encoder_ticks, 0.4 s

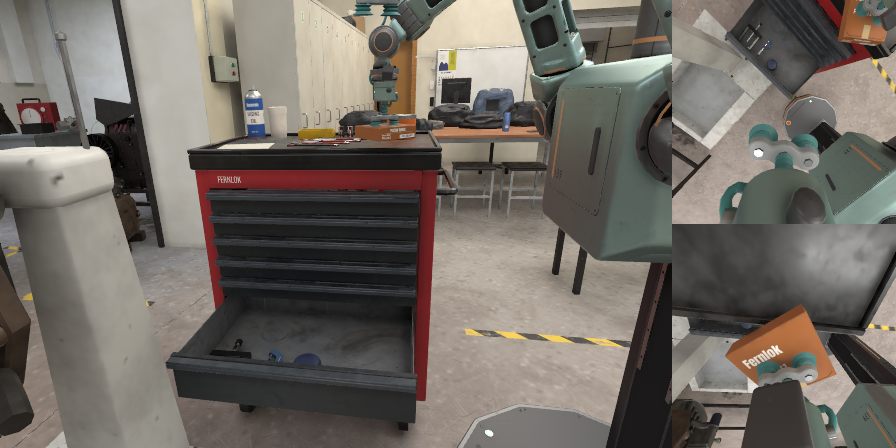R joints 161 -12 -31 113 -32 -52 66, 456 -332 650, -1 -1 -100, -92 -39 1, 0. L joints 160 -9 51 67 74 -82 96, 452 -14 846, 5 -10 -99, -87 -49 1, 40. Torso joints 545. Camera 401 677 728, 17 -93 -32, -98 -17 -3
3876,1910,1691,3335,1684,1459,2799,0,3872,1946,2628,2807,2887,1119,3140,40,545

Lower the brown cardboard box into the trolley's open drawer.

3861,1868,1852,3341,1707,1521,3036,0,3871,1946,2629,2807,2887,1120,3140,40,545
